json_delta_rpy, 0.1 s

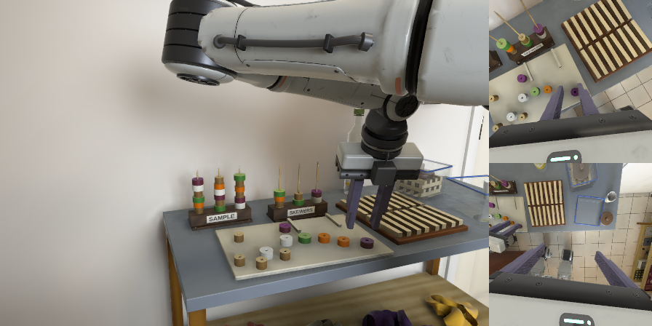R 422 -127 299, 0 0 -100, 0 -100 0, 128. L 433 170 57, 34 -6 -94, -18 -98 -1, 36. Base. Camera -153 477 343, 96 -13 -26, -14 -99 -1

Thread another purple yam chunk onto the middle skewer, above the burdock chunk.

{"left": {"position": {"x": -2.5, "y": -1.7, "z": -0.1}, "rotation": {"roll": -0.2, "pitch": 0.0, "yaw": -0.5}}}
